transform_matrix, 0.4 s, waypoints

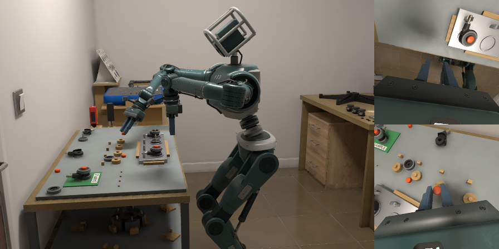R 580 10 106, 54 39 -75, 59 -81 0, 20. L 360 310 172, -1 -1 -100, 0 -100 1, 31. Base. Camera 448 1873 585, -9 -97 -24, -99 10 -2
right matrix: 0.603 0.586 0.541 0.580 0.439 -0.810 0.389 0.010 0.666 0.003 -0.746 0.106; gripper: 0.020
left matrix: 1.000 0.000 -0.013 0.360 0.000 -1.000 -0.008 0.310 -0.013 0.008 -1.000 0.172; gripper: 0.031
base: 0.000 0.000 0.000

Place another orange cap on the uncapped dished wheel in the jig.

right matrix: 0.555 0.672 0.490 0.475 0.505 -0.741 0.443 -0.058 0.660 0.002 -0.751 0.124; gripper: 0.000
left matrix: 1.000 0.000 -0.013 0.360 0.000 -1.000 -0.007 0.311 -0.013 0.007 -1.000 0.172
